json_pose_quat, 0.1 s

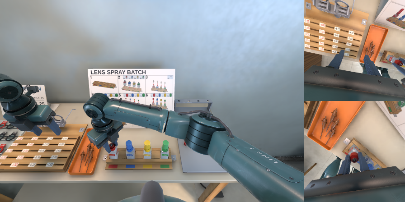R 401 157 891, -2 0 -100, 81 -59 -1, 24. L 415 377 963, 11 1 -99, 2 -100 -1, 60. Base. Head 0 40. Camera 114 0 1363, 76 0 -64, 0 -100 0
{"right": {"position": [0.401, 0.157, 0.891], "rotation": [0.004, -0.892, -0.452, 0.008], "gripper": 0.024}, "left": {"position": [0.415, 0.377, 0.963], "rotation": [0.003, -0.999, -0.009, -0.053], "gripper": 0.060}, "base": [0.000, 0.000, 0.000], "head": [0.001, 0.700]}

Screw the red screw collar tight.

{"right": {"position": [0.401, 0.158, 0.890], "rotation": [0.002, -0.970, -0.244, 0.009], "gripper": 0.016}, "head": [-0.001, 0.700]}
